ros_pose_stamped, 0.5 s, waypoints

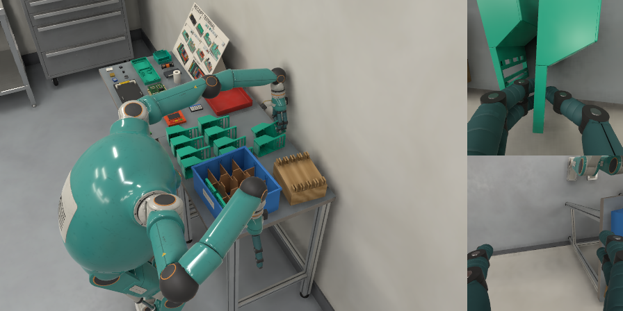R 300 -381 1042, -1 0 -100, 0 100 0, 126, tips 0 -75 146, 12 74 147, -12 74 147. L 691 270 848, -1 -26 -97, -3 97 -26, 0, tips 0 7 146, 12 -9 147, -12 -10 146. Base. Camera -26 -1133 2201, 24 67 -70, 94 -34 0
right_pose: {position: {x: 0.2995, y: -0.3810, z: 1.0421}, orientation: {x: 0.002, y: -1.000, z: -0.002, w: 0.004}}
right_gripper: {position: 0.1261}
right_thumb: {thumb_x: 0.0000, thumb_y: -0.0749, thumb_z: 0.1456}
right_index: {index_x: 0.0115, index_y: 0.0736, index_z: 0.1467}
right_middle: {middle_x: -0.0115, middle_y: 0.0736, middle_z: 0.1467}
left_pose: {position: {x: 0.6913, y: 0.2698, z: 0.8482}, orientation: {x: 0.012, y: -0.991, z: 0.131, w: 0.009}}
left_gripper: {position: 0.0000}
left_thumb: {thumb_x: 0.0000, thumb_y: 0.0074, thumb_z: 0.1455}
left_index: {index_x: 0.0115, index_y: -0.0091, index_z: 0.1468}
left_middle: {middle_x: -0.0115, middle_y: -0.0102, middle_z: 0.1462}
base: {forward: 0.0000, left: 0.0000, turn_left: 0.000}

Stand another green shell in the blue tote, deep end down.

right_pose: {position: {x: 0.2993, y: -0.3812, z: 1.0423}, orientation: {x: 0.001, y: -1.000, z: -0.002, w: 0.004}}
left_pose: {position: {x: 0.6759, y: 0.2761, z: 0.9272}, orientation: {x: 0.013, y: -1.000, z: 0.006, w: 0.009}}
left_gripper: {position: 0.0003}
left_thumb: {thumb_x: 0.0000, thumb_y: 0.0062, thumb_z: 0.1452}
left_index: {index_x: 0.0115, index_y: -0.0072, index_z: 0.1466}
left_middle: {middle_x: -0.0115, middle_y: -0.0096, middle_z: 0.1460}
base: {forward: 0.0000, left: 0.0001, turn_left: 0.000}
